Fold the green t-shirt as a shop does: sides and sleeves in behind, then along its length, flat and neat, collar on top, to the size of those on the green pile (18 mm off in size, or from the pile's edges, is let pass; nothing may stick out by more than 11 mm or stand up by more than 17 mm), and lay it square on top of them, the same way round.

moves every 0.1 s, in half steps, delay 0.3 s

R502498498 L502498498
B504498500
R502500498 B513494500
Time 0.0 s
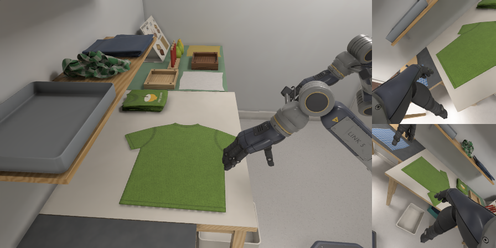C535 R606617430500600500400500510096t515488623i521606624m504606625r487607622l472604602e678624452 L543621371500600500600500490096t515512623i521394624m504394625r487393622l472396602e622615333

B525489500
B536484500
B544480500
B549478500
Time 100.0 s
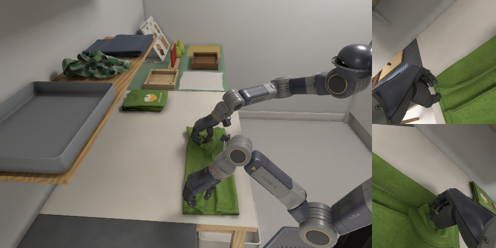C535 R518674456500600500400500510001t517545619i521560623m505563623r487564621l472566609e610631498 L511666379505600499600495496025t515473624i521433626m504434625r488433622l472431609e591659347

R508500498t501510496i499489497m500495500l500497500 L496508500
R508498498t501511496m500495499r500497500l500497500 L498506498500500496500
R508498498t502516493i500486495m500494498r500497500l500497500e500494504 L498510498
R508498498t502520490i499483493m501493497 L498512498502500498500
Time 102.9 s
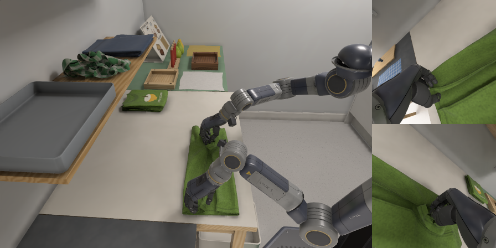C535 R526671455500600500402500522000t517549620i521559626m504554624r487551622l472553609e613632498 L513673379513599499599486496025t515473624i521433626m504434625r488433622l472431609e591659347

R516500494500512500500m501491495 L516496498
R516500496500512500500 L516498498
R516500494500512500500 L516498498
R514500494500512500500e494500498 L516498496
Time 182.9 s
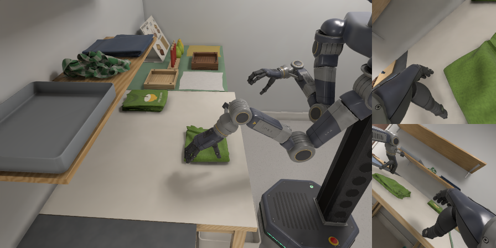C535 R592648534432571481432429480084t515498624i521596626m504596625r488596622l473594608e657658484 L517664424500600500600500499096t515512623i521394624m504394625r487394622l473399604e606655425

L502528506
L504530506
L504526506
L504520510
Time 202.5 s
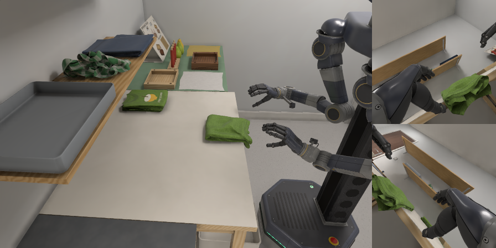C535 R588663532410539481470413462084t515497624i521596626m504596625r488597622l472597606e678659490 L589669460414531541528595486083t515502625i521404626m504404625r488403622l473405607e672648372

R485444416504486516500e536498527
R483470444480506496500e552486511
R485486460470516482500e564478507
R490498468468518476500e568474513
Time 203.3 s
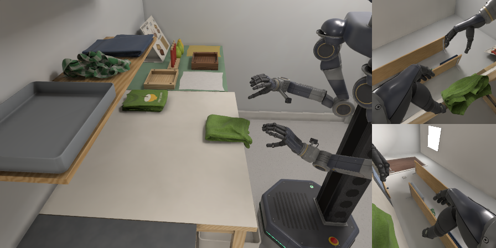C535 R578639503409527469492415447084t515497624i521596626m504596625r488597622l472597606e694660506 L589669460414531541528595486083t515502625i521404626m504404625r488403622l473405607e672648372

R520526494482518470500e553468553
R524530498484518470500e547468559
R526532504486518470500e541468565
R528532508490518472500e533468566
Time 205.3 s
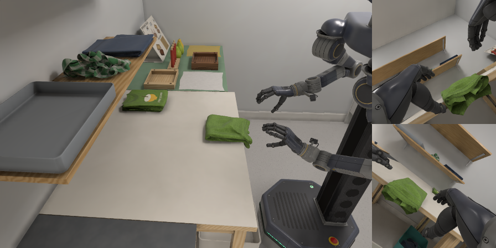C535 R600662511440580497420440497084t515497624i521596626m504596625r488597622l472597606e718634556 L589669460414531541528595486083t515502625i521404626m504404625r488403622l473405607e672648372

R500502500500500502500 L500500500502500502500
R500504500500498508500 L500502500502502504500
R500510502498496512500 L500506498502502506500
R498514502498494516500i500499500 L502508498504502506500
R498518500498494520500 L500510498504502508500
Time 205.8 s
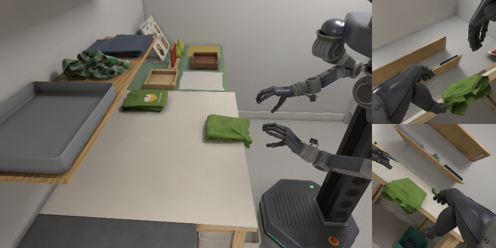C535 R600662511439579497421439497084t515497624i521596626m504596625r488597622l472597606e718634556 L589669460414530542527595487083t515502625i521404626m504404625r488403622l473405607e672648372

R498518500498492522500 L498512500506504510500
R496518500496492524500 L498512500506504510500
R494518500496492526500t500501500m500499500r500499500l500499500 L498512498506504508500i500499500m500499500l499498499
R494516498498492526500 L498512498506504508500
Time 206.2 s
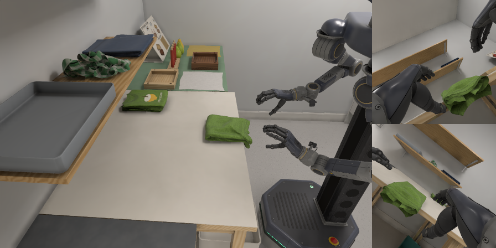C535 R600665511429570493430429495083t515497624i521595626m504596625r488597622l472597606e718632558 L589671459413524544521597489083t515502625i521404626m504404625r488403622l473405607e670649372

R496518498498492524500 L498514498504504510500
R494520500496492524500l500499501 L498514498504502510500
R494520500496494524500l501498501 L498512498506504510500t500501500r500499500
R494518498498494524500l500499501 L498514498506504510500
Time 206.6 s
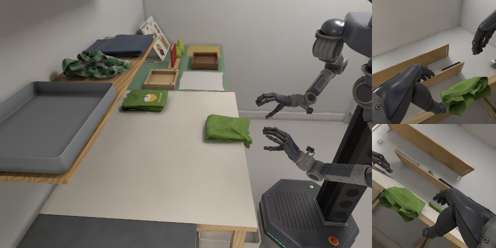C535 R598669510418556487445417492082t515498624i521595626m504595625r488596622l472596606e707634570 L589673459414516548514599493084t515502625i521403626m504403625r488403622l473405607e667652374

R494520500498492524500t500501500i500499500l500501500 L498514496506504510500e480512514
R492522500496492524500 L496516496506504510500
R492522500494492522500t500501500i499500500r500499500 L496518498506504510500t500501500i500498500r500501500l500497499
R492524500492492522500i500499500m500499500e458534493 L496518498506504510500t500496501i500501500m500501500
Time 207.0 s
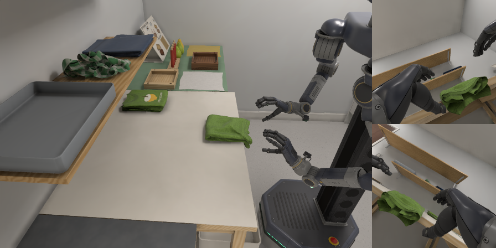C535 R596673510409537480464407492081t515499624i521595626m504595625r488596622l472596607e696641573 L588677459414506551505600497085t515503625i521403626m504403625r488402622l472405607e663656378

R492524500492492524500e456536489 L494520496506504510500t500499500i500501500m499500500
R490524498494492524500 L494520498506504510500t500496500i500502500m500501500
R488524498494492522500l500501500 L494518498508504508500t500501499
R488522498494492522500 L492516498508504508500t500498500i500501500m500502500
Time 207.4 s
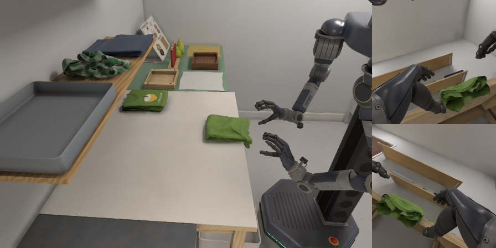C535 R594677510406522473479402495080t515500624i521594626m504595625r488595622l472595607e690646572 L587680458416498554498600501084t515502625i521403626m504404625r488403622l472403606e661658381

R488518498494492522500t500502500r500499500l500499500 L490516498506504510500t500502500i500500499m500499500
R486514498494492522500t500501500m500499500 L490512498506504510500m500499500
R486512498494492522500 L490508498506504510500i500499500m500499500
R484506496494494516500t500499500l500499501 L488506502506504508500
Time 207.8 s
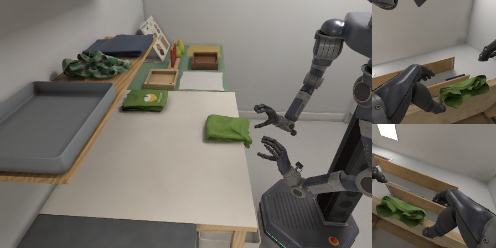C535 R591681509406504467496400499079t515500624i521594626m504594625r488595622l472595607e681654567 L585684458418489556491599506081t515501625i521405626m504405625r488403622l472402606e658662388

R480502494496498508500 L484504504504502506500
R478500492498500504500l500500501 L480500508504502504500
R476500490500500504500l500501500 L478500512504502504500
R474500490498500504500 L474500514502502506500
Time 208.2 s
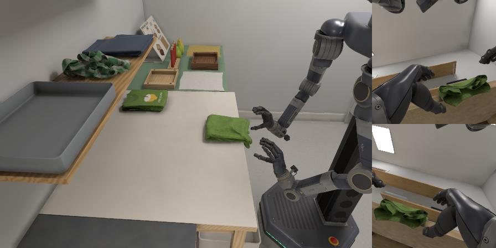C535 R587683508408489462510401505078t515500624i521594626m504594625r488594622l472594607e673661558 L582685458421481558484598511084t515502625i521404626m504404625r488403622l472402606e655666398

R472502490498500504500 L472500516502502506500
R472500490498502504500 L474500516504502504500
R476498492 L478502514
R482500494500500502500 L480504512
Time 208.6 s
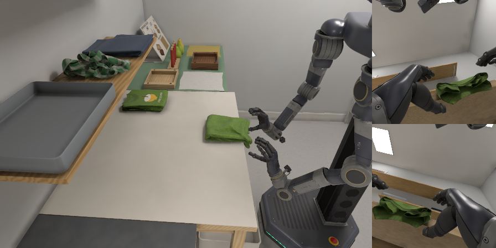C535 R582683506409486462513401506079t515500624i521594626m504594625r488594622l472594607e671664554 L577685461422477559481597513084t515502625i521404626m504404625r488403622l472402606e654669406

R488500494e496508470 L484500506500500502500
R494500496e502504478 L492498502
Re500502492 L498498500
hold
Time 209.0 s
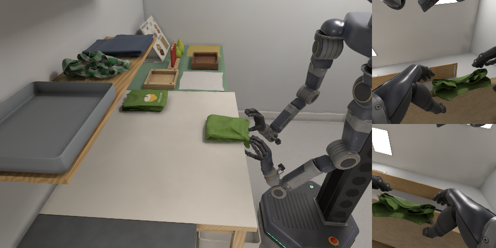C535 R577683505409484462515401506079t515500624i521594626m504594625r488594622l472595607e668666547 L572685464423475558480597515084t515502625i521404626m504404625r488403622l472402606e654670429

L502500500
hold
hold
hold
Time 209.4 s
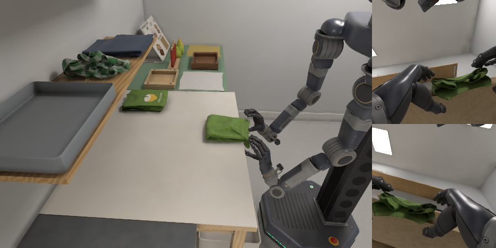C535 R577683504409484462515401506079t515500624i521594626m504594625r488594622l472595607e669667545 L571685464423474559479597516084t515502625i521404626m504404625r488403622l472402606e652669432

R502498498 L502498498
R502496496500500502500 L502498496
hold
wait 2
R500498500t500501500i500499500m500499500r499499500 L502496500r500501500l500501500
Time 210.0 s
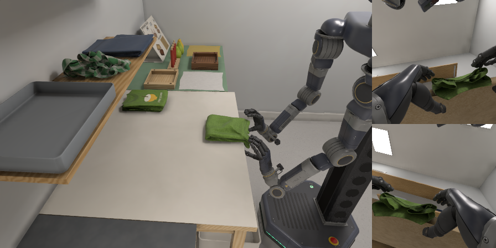C535 R577683504409483463515401506079t515500624i521594626m504594625r488594622l472595607e669667545 L571685464423474559479597516084t515502625i521404626m504404625r488403622l472402606e652669432

R500494500i500501500r499498500l500499500 L502492500t500494501i500503501m500502500r500502500l500502501
R502492500t500506500i500498500m500498500r500498500 L502488500t500499500i500501500m500501500
R502492500t500503500i500497500m500497500r500498500l500498501 L502486502500502500500t500491501i500505501m500503500r500503500l500502501
R502490500t500505500m500498500r500498500 L502486502t500501499i500500499r500502500l500501500
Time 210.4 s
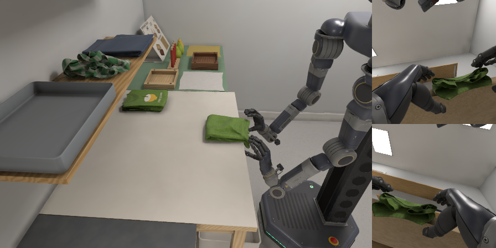C535 R576683504409483463516401506078t515500624i521593626m504593625r488594622l472595607e668667544 L571685464423474559479597515084t515502625i521404626m504404625r488403622l472403606e652669431

R502488500t500511500i500494500m500496500r500497500l500497501 L502484500t500497500i500501500r500503500l500503501
R502488500t500502500i500499500m500499500l500498501 L502482500500498500500t500484500i500508500m500506500r500504500l500503501e505504434
R502490498500502498500t500506500i500496500m500497500r500493500l500495501 L504486502498496498500t500499499i500503499m500504500e495500408
R502492496502502496500t500496500i500499500r500498500l500499500 L506490502498496496500t500502499i500501499e487496414
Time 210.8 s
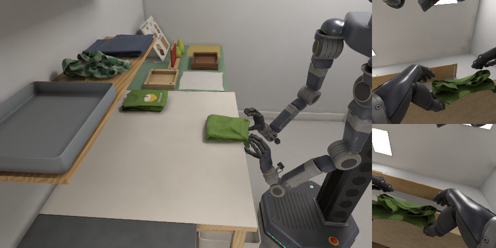C535 R576681504409483463516401506071t515504624i521591626m504591625r487591622l472593608e669666546 L571683464424474559480597516075t515496626i521408626m504406625r488406622l472405607e655669427

R502492496502502496500t500498500i500498500m500497500r500498500l500499500 L506492502498496494500t500499499i500501500m500504500r500507500l500506501e487492434
R502492498 L506492502498496496500t500488499i500506500m500506499l500507501
R502492498500500498500t500501500i500498500m500498500r500499500l500498500 L506492502496496496500t500498500i500503500m500501500
R502494498502500496500t500505500m500499500r500495500l500495500 L506490502496496496500t500504500m500499500r500498500l500498500
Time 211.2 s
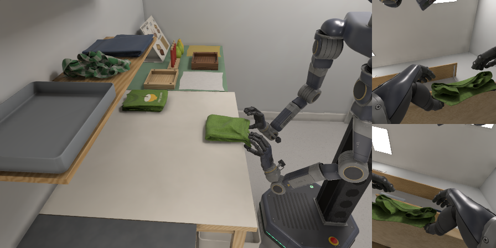C535 R576679504408485463514401506062t515511624i521587626m504588625r487586622l472588609e670666549 L572680465422476558481597514067t515493625i521411625m504411625r488410622l472408608e654669410

R502494498t500502500i500497500m500498500r500498500l500498500 L506490500498496496500t500506500i500499500m500500501r500498500l500498500
R504494498500500498500t500506500i500497500m500498500r500495500l500496500 L506490500498496496500m500501500
R502494500500500498500t500499500i500498500m500498500r500500499l500501500 L506492502t500499500m500501500r500501500l500501500
R502496500502500498500t500499500r500501500l500501500 L504494502498498498500t500499500i500501500m500501500
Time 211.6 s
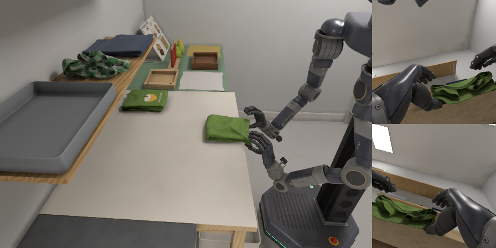C535 R576678503408488464512401505061t515510624i521585626m504585625r487585622l472586609e671664551 L573678466420481557484598511060t515489625i521415625m504414625r488416622l472414609e653667402

R502498500r500502500
R502498500
hold
L502498500
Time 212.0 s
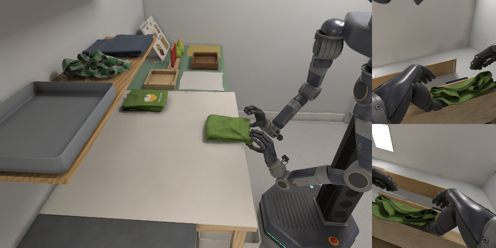C535 R577677503408489464510401504057t515511625i521583626m504583625r487583621l472585609e672664553 L573677466418484555487599509061t515491624i521415625m504415625r488415622l472413609e654666398

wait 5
R502498500500500498500r500499500l500498500 L502498500498498498500t500499500r500502500l500502500
R502498498500502496500r500497500l500496500 L502498500498498496500r500503500l500503500
R502498498502502496500t500506500i500497500m500498500r500494500l500494500 L502496500498496496500t500494500i500503500m500502500r500505500l500505500
R502496498502502496500t500503500m500497500r500497500l500498500 L502496502496494494500t500497500m500503500r500503500l500502500
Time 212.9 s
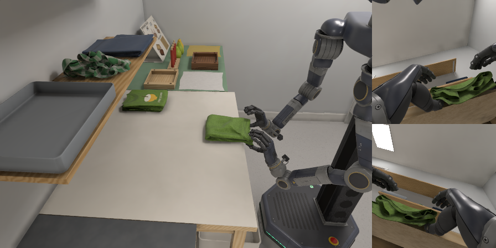C535 R577677503408490463510401504057t515511624i521583626m504583625r487583622l472586609e672664553 L573677466418484555487599509061t515491624i521415625m504415625r488415622l472413609e654666397

R500496498502502494500t500507500i500496500r500497500l500497500 L502496504494494492500t500493500i500504500r500503500l500503500
R500496498502502492500t501517497i500491499m500495499r500497500l500497500 L502496502494494492500t501484498i500509499m500505499r500503500l500503500
R502496498502502492500t500501500i500499500m500499500 L502494502494492490500t500499500i500501500m500501500r500503500l500503500
R502498498504502492500t501509499i500494500m500495500r500495500l500495500 L502496502494492490500t500491499i500506500m500505500r500505500l500505500
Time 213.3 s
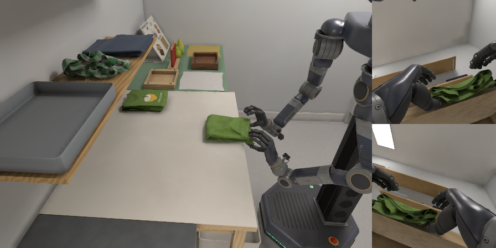C535 R577676503407493465507400503052t515514625i521580626m504582625r487579622l472581609e674663554 L573677466416488553490599507055t515487624i521417625m504417625r488420622l472418609e654665395

R502498498504504492500t500495501i500499500m500497500r500499500l500499500 L502496504494492492500t499504501i500502501m500503501r500502500l500501500
R502498496502504492500t500503500i500497500m500499500r500496500l501497500 L500496504496492492500t500496500i500503500m500501500r500503500l500502500
R502498498502504492500t500512498i500493499m500497500r500496500l501496500 L500498502496492490500t501486497i500508499m500504499r500504500l500504500
R500498498504504492500t500502500i500496500m500496500 L502498502496492490500t500498500i500505500m500506500r500505500l500505500
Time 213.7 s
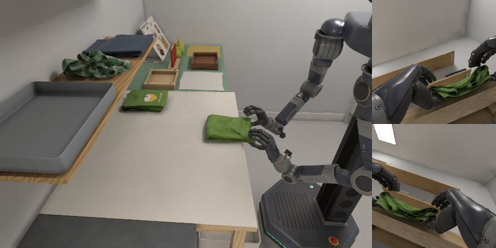C535 R576676503406499466501400501040t515522624i521576625m504578625r487575622l472577609e676661557 L573676467413497548497600502043t515479624i521422625m504420625r488423622l472422609e656664391

R500498498504504492500l500498500 L502498502496492490500m500505500
R502498498502504490500t500496501i500499500m500496500r500498500l500498500 L502498502494492490500t499504501i500502500m500504500r500503500l500503500
R502498498502504492500i500499500m500496500r500498500 L502500502494494492500i500502500m500501500r500505500l500505500
R502500498502502494500t500501500i500498500m500496500r500497500l500498500 L502500502496496494500t501491498i500505499m500502499
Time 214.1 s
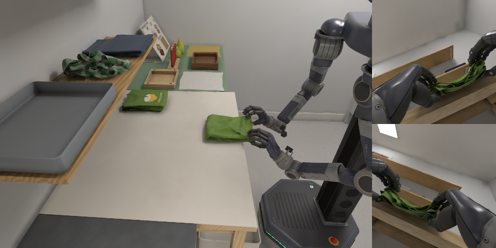C535 R576676502405506469494400498026t515530623i521569625m504574625r488571622l473572609e678660558 L573676467410505543505600499027t516470623i521430625m504426625r488428622l472426609e657663389

R500500498502502496500t500504499m500499500r500496500l500496500 L502500502498496496500t500499500i500502500m500503500r500501500l501501500
R500500498502502496500t501512497i500494499m500498499r500496500l500496500 L502498500500496496500t500496500i500503500m500502500r500503500l501502500
Rt500502500i500499500m500499500r500496500l500496500 L500498500t501489497i500506498m500504499l500503500
R502498500t500506499i500496499m500497500l500497500 Lt501484496i500509498m500505499r500504500l500504500
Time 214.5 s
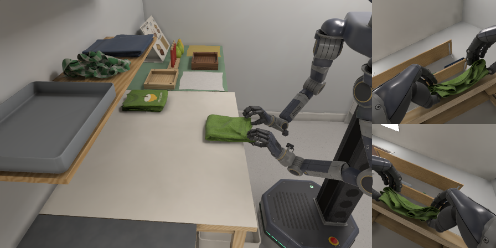C535 R576676502405512472488401497028t515526624i521568625m504569625r488568622l473570609e680659559 L573676467408512538511599495027t515473624i521433625m504429625r488433622l472431609e659662388

Rt500508498i500495499m500496500r500498500 Lt501490497i500506498r500503500l500503500
Rt500507498i500496499r500498500l500498500 Lt500500501i500501500m500501500l500503500
Rt500501500r500498500l500498500 Lt499503501r500503500l500503500
Rt500499501i500499500m500499500r500497500l500497500 Li500501501m500500501
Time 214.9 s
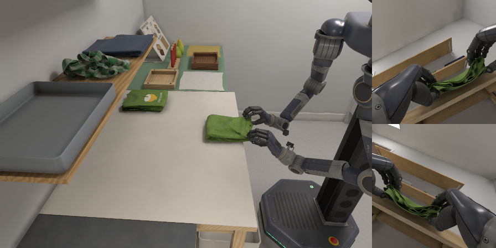C535 R576677502405514472486401496019t516532623i521564625m504567625r488563622l473566609e680659559 L573676467408514537513599495010t516462621i521440624m504434624r488436622l472434609e659662388

Rt500498501i500500501 Lt500502501i500500501
Rt500498501i500501501 Lt500503501l500501500
Rt500497501r500499500l500499500 Lm500501500r500502500l500501500
Rr500499500l500499500 Ll500502500
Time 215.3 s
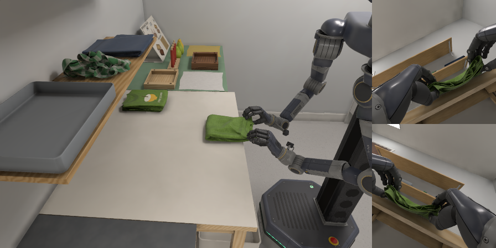C535 R576677502405514472486401496011t516536622i521561624m504564624r488561622l472563609e680659559 L573676467408514537513599495011t516463622i521440624m504435624r488440622l472438609e659662388

Rl500499500 Lt500502501
Rt500498500r500499500
Li500499500
hold
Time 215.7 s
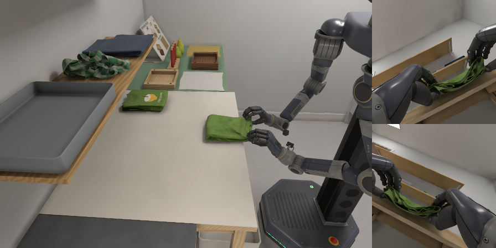C535 R576677502405514472486401496014t516533623i521562625m504563625r488559622l472561609e680659559 L573676467408514537513599495014t516466623i521440625m504436625r488442622l472440609e659662388

Rt500499501m500500501
Rt500502500i500499500
Rt500507499i500497500m500498500 Lm500501500r500499500l500498500
Rt501513496i500494498m500496498l500499500 Lt500497500i500503500m500504500
Rt502517494i500491497m500494498r500499500 Lm500504500l500499500
Rt501514495r500498500l500498500 Lt500499500i500501500m500502500l500501500
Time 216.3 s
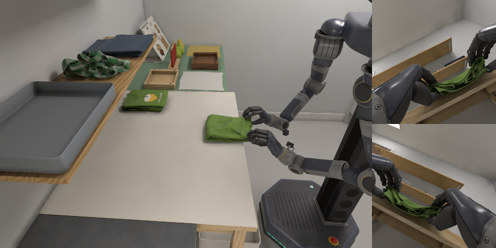C535 R576677502405514472486401496013t515533624i521561625m504563625r488558622l472560609e680659559 L573676467408514537513599495016t515468624i521439625m504436625r488442622l472440609e659662388

Lt500492498i500502499m500501499r500503500l500503500
Ri499492498 Lt501485495i500506498m500503499
Rt501513495m500496499r500499500l500499500 Lt501481493i500508497m500504498
Ri499491497
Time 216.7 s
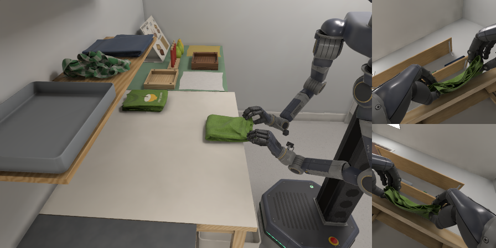C535 R576677502405514472486401496005t516539622i521559624m504559624r488556622l472559609e680659559 L573676467408514537513599495010t516465624i521441625m504439625r488442622l472440609e659662388

Rr500499500l500499500 Li499508497l500501500
Rt501514495i500491497r500499500l500499500
Lm500504499
Rm501496499r500499500 Li500509497
Rt501514495i499490497l500499500
Rr500499500 Lr500501500
Rt501515494m500495498
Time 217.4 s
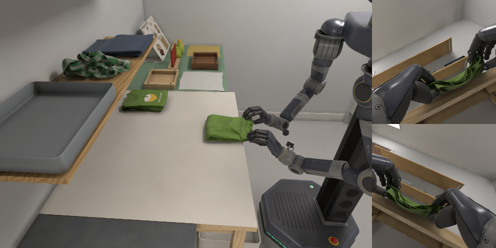C535 R576677502405514472486401496004t516539623i521559625m504559625r488555622l472557609e680659559 L573676467408514537513599495005t516460623i520441624m504440625r488444622l472443609e659662388

Ri499489496r500499500l500499500
Lt501485494
R500494500 L502494500498500500500
R498490500t501516494e498496508 L500490500498498500500
R498484500500500498500 L498484500500498498500
R496480500m500495498 L496480500500498498500
R496476502 L494476500498498498500
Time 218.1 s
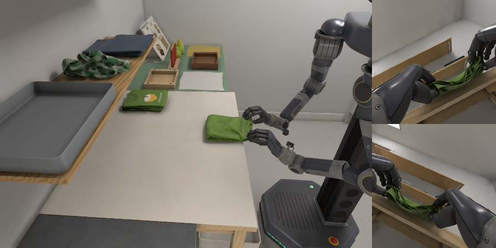C535 R576676502405514472486401496004t516539623i520558625m504558625r488553622l472555609e681659559 L573676468408514536513599495005t516460623i521441624m504440625r488445622l472443609e660662388

R494474500502498498500 L494476500498496498500e500498492
R492472500r500499500 L494474500498496498500
R492474500500500498500 L494474502498498498500
R492474502500500496500 L492474500498498498500
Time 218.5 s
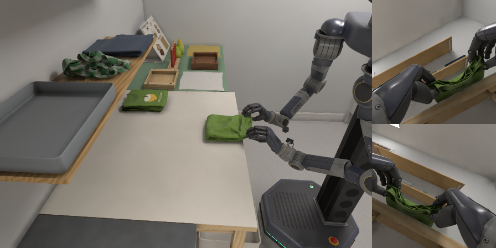C535 R575672502405516472485401496004t516539623i520558625m504558625r488553622l472555609e681658561 L571671468408516535515599494005t516460623i521441624m504440625r488445622l472443609e661662387

R492474502502500496500 L492474500498500496500
R492474502502500496500 L492472500498500496500
R492474500 L492474500498500496500
R492472500502500496500e502496504 L490474500500500496500
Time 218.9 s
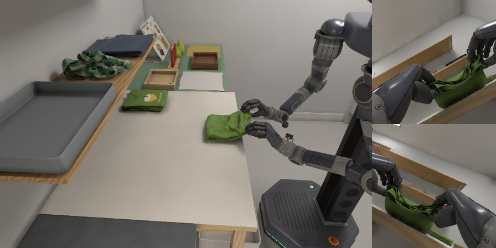C535 R572666502406518472482402495004t516539623i520558625m504558625r488552622l472555609e682657562 L569666468407519533517598493005t516460623i521441624m504440625r488445622l472443609e661661386

R492472500e502496504 L490474502500500496500
R492474500500500496500e502498502 L492474502498500496500
R490474502500502496500e504500498 L492474500498500496500
R490474502502500496500 L490474500498500496500
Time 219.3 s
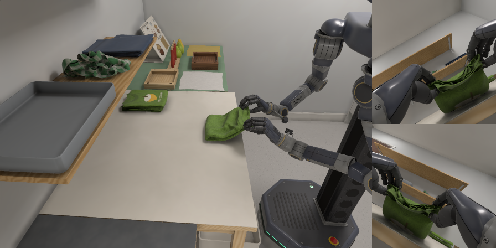C535 R570661503407522472479402494004t516539623i520558625m504558625r488552622l472555609e683656563 L567661468408522533521598492005t516460623i521441624m504440625r488445622l472443609e662661386

R490474500502500496500 L490474500
R490474500502500496500 L490474500498500496500
R492474502502500496500 L490474502
R492476502 L492476502500500496500
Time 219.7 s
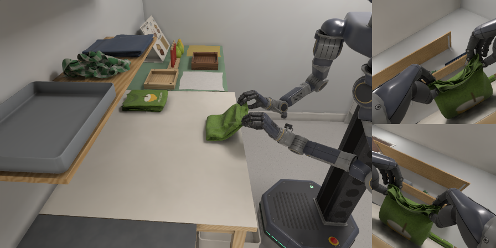C535 R568655503407525472476403493004t516539623i520558625m504558625r488552622l472555609e684656563 L564655468409526532524597491005t516460623i521441624m504440625r488445622l472443609e664661387

R494482500500500498500 L494480500
R496486500500500498500 L496486500498500498500
R496490500500500498500 L498492500
L500494500
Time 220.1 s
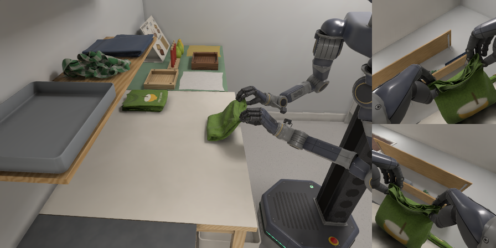C535 R565650503408528472474404492004t516539623i520558625m504558625r488552622l472555609e684656561 L562650469410528532527596490005t516460623i521441624m504440625r488445622l472443609e665662389

R502498500
hold
hold
R502498498
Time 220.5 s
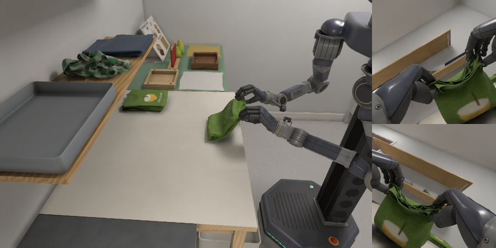C535 R564649503408529472472404492004t516539623i520558625m504558625r488552622l472555609e684657560 L561649469410529532527596489005t516460623i521441624m504440625r488445622l472443609e665662390

hold
R500496498 L500498500
R498494500 L498494500500500498500
R494488500502500498500l501499500 L494488500
R490482500502500496500 L490482500500500498500e496504510
R488476502502502496500 L486478500498500496500e496506514
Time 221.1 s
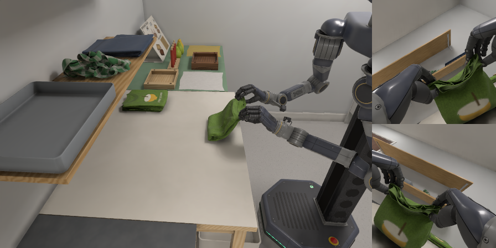C535 R564649503408529472472404492004t516539623i520558625m504558625r488552622l472555609e684657560 L561649469410529532527596489005t516460623i521441624m504440625r488445622l472443609e665662390

R484474502502502496500 L484474502498500496500
R482472502500500496500 L482472502500500496500
R482472502500500496500 L480472500498500494500
R480472502502500494500 L480472500498500494500
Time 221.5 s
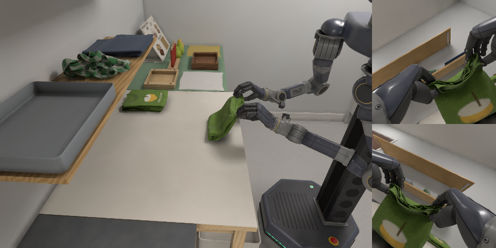C535 R561645503409532473470405491004t516539623i520558625m504558625r488552622l473554609e684659558 L558645469411532532530595489005t516460623i521441624m504440625r488445622l472443609e665663393

R480472502502500494500 L480474502498500496500
R480474502502500496500 L480474502498500496500
R480474502502500496500 L480474502498500496500
R478474502502500496500 L480474502498500496500
